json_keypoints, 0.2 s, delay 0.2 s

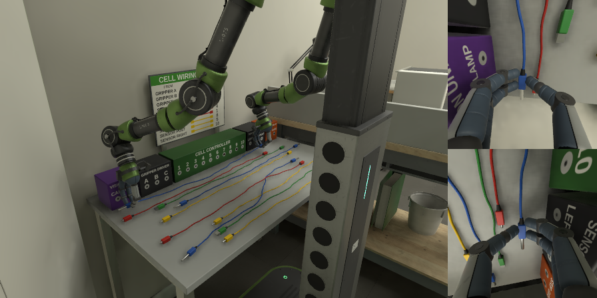R 449 -288 843, 14 -4 -99, 99 5 14, 9, tips 0 -14 144, 12 12 146, -12 12 146. L 433 461 844, 7 5 -100, -100 2 -7, 9, tips 0 13 145, 12 -12 146, -12 -12 146. Base. Camera -429 838 1397, 66 -65 -38, -70 -71 -2
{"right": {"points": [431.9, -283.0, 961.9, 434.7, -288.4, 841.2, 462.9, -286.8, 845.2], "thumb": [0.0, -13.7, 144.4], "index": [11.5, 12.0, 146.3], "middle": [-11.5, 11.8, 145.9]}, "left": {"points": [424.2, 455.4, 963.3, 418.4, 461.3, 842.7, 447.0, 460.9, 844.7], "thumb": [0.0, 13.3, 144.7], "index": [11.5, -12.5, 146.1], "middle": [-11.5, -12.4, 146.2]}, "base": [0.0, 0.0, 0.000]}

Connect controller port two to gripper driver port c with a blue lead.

{"right": {"points": [413.1, -249.2, 991.6, 420.4, -253.4, 871.5, 439.0, -246.6, 874.0], "thumb": [0.0, -6.2, 141.4], "index": [11.5, 4.9, 143.3], "middle": [-11.5, 5.2, 143.4]}, "left": {"points": [406.7, 421.8, 992.1, 407.6, 427.5, 871.8, 426.6, 421.6, 873.3], "thumb": [0.0, 6.8, 142.1], "index": [11.5, -6.5, 144.1], "middle": [-11.5, -6.9, 143.6]}, "base": [0.1, 0.0, 0.000]}
